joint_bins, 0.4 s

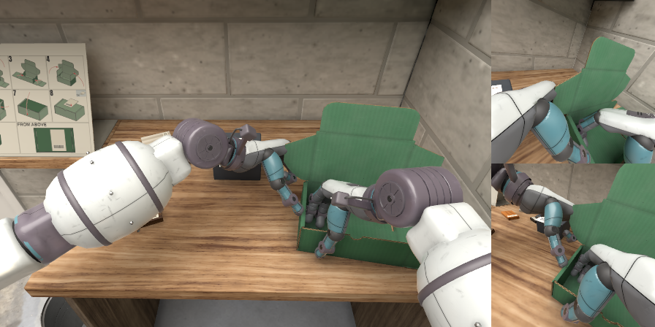R joints 33 40 -31 97 54 -60 17, 664 -202 846, -15 28 -95, 96 27 -7, 62, tips 21 13 153, 30 100 154, 6 90 151. L joints 45 13 -43 81 51 -48 41, 730 -161 897, -18 -71 -68, -98 18 6, 64, tips 25 2 153, 22 -111 155, 9 -54 96. Torso joints 554. Base. Camera 236 -166 1379, 73 20 -65, 25 -97 -1

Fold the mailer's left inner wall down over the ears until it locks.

128 128 128 128 128 128 128 135 128 128 128 128 128 128 128 128 128 128 128 128 128 128 128 128 102 127 125 126 128 128 128 127 128 126 128 128 128 128
